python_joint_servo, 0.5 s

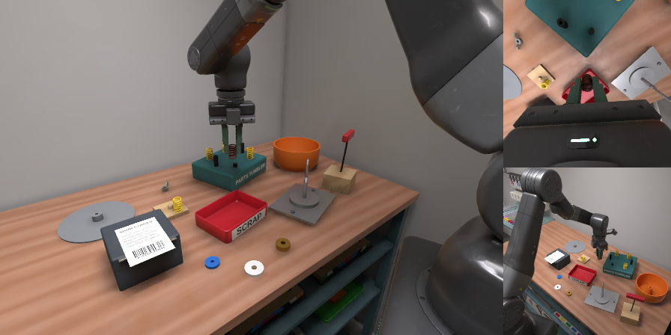R joints 11 47 76 0 57 34, 593 -174 152, 0 0 -100, -71 -70 0, 20. Torso joints 503. Base. Camera 183 348 402, 50 -76 -42, -83 -56 0
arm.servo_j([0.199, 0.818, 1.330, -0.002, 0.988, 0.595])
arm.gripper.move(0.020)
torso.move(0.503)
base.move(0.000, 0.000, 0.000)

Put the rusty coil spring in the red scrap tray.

arm.servo_j([0.060, 0.810, 1.587, 0.002, 0.743, 0.732])
arm.gripper.move(0.000)
